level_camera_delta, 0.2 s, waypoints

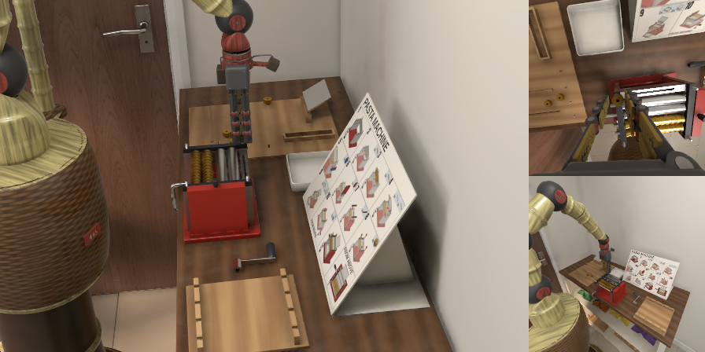R -92 865 1608, 0 100 0, 0 0 -100, 32. Base. Camera 1026, -2 52 85, 100 5 0

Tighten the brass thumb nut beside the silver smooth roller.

R499500500500500500483 B500500500
